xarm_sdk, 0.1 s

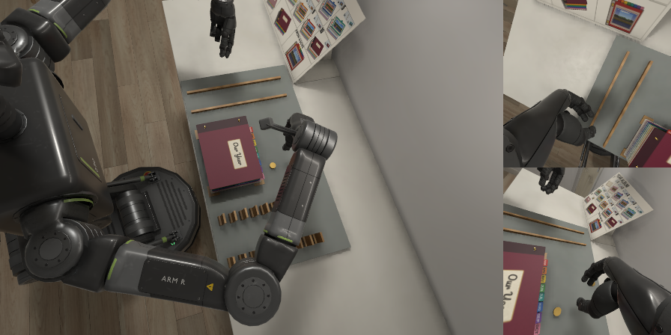R 573 -135 931, -11 0 -99, 66 75 -7, 31, tips 15 24 124, 24 69 126, 6 69 125, -10 40 66, -21 39 59. L 520 200 947, -44 -59 -67, -42 -53 74, 15, tips 15 -32 125, 24 -62 126, 6 -62 126, -10 -41 66, -21 -40 59. Base. Camera 292 -346 1592, 22 25 -94, 90 -42 9
right.set_servo_cartesian([573.4, -134.5, 930.5, -175.8, -4.8, 138.2])
right.set_gripper_position(273)
right.move_thumb(14.7, 23.6, 124.4)
right.move_index(23.9, 69.3, 125.6)
right.move_middle(6.3, 69.4, 125.1)
right.move_ring(-9.8, 40.1, 66.5)
right.move_little(-21.0, 39.5, 59.3)
left.set_servo_cartesian([519.7, 199.9, 947.3, 132.4, -0.8, -37.7])
left.set_gripper_position(132)
left.move_thumb(14.7, -32.0, 124.8)
left.move_index(23.9, -62.1, 125.6)
left.move_middle(6.4, -61.7, 125.8)
left.move_ring(-9.9, -40.6, 65.6)
left.move_little(-21.0, -39.5, 59.1)
base.move(0.0, 0.0, 0.0)

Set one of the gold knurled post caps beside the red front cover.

right.set_servo_cartesian([618.8, -127.0, 902.1, -178.9, -1.9, 144.9])
right.set_gripper_position(275)
right.move_thumb(14.4, 23.6, 124.6)
right.move_index(23.9, 69.4, 125.7)
right.move_middle(6.3, 69.4, 125.2)
right.move_ring(-9.8, 40.4, 66.8)
right.move_little(-21.5, 39.6, 59.1)
left.set_servo_cartesian([519.5, 199.7, 947.4, 132.4, -0.8, -37.7])
left.set_gripper_position(128)
left.move_thumb(14.7, -32.1, 124.8)
left.move_index(23.8, -61.4, 126.0)
left.move_middle(6.4, -61.5, 125.6)
left.move_ring(-9.9, -40.6, 65.1)
left.move_little(-21.5, -39.5, 58.5)
